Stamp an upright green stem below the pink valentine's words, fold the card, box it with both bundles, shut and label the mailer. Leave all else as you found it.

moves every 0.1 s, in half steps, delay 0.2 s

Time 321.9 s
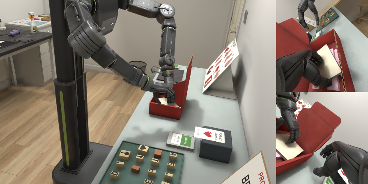C526 R540628494537593507591463517040t513513605i517566605m503565605r490567602l477568592e465549442 L549648539501600498480502598058t513496605i518426605m504425605r490425602l477424591e544551613

R500500500
hold
R501500498
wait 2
R500500500 Lm499494502
hold
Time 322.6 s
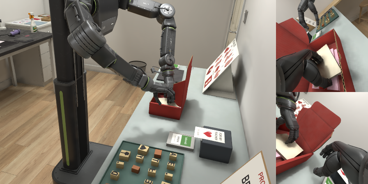C526 R540628493537593507591463517040t513513605i517566605m503565605r490567602l477568592e465549442 L549648538501600498480502598058t513496605i518426605m504425605r490425602l477424591e544551613

hold
R490494522501494498500 L500508506t500495500i500506500m500503501r500506500l500505500
R479490541501486498500 L503504512m500505500
R475488559501480498500 L505504519505502503500i500505500m500505500r500505500l500505500
R477492565499478498500 L508498527t500496500i500505500r500505500l500504500
R489498570498478501500 L506476529502498499500t500496500m500505500
R502506572497478505500 L504450530498490499500t500496500m500505500r500502500
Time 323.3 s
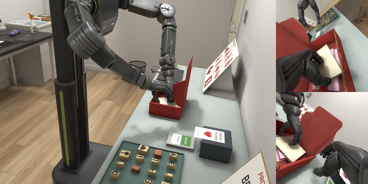C526 R538627498537592509590462522040t513513605i517566605m503565605r490567602l477568592e464549441 L549648539500600498481502598050t513492605i518430605m503427605r490430602l477429591e544550614

R512512571498478507500 L500438529486482496500t500493499i500504500m500502500
R518518570496480509500 L497442532477476494500t501478495i499512498m500505499
R521520567495480512500 L495450535471472492500t500501500i500499500m500502500
R522522562495480512500 L497454540468470488500
R521524550493482512500 L500456552468468488500m500499501
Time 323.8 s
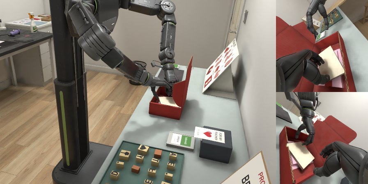C526 R538628512533594513586465536040t513513605i517566605m503565605r490567602l477568592e473551445 L550640545502600493473507596031t513480603i518439605m503434605r490434602l477432592e544547626

R517526537492484515500 L506456565467468487500e431554624
R514526527490484517500 L515458587474470489500
R512526521488484518500 L522460606480474489500
R511528518488484518500 L534464619485476492500
R510528514488484518500e548486538 L543470623487476491500
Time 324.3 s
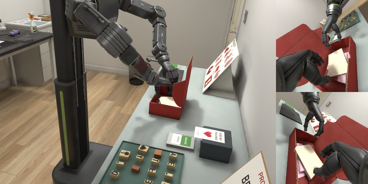C526 R541634522521597512584475549040t513513605i517566605m503565605r490567602l477568592e486550453 L551630555514596474455529584040t513487604i518434605m503434605r490434602l477432592e532558651

R510528512488484516500 L560478616487476491500
R507530510488486516500 L575486601489478491500
R507532510488486516500 L591496563494492493500
R507532509490488515500 L602502523498508499500
R508532506491490513500 L602506479502524501500
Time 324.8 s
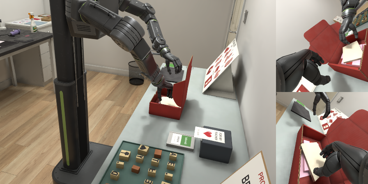C526 R543640525508599505580490560040t513513605i517566605m503565605r490567602l477568592e496547461 L561624578524591468444540572040t513487604i518434605m503434605r490434602l477432592e517557671

R505530505 L598506451505536503500
R501530502497496505500 L592504436507542502500
R496528501 L577502436507542502500e568508404
R496522499 L529498456504530501500e539504441
L474498480e507498490
